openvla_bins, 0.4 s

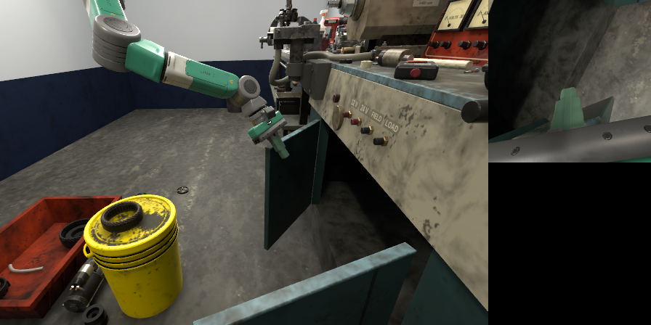R 123 -26 754, 55 82 13, -73 55 -40, 0. Camera 909, -3 -90 -44

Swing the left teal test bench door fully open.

64 106 178 131 114 126 1
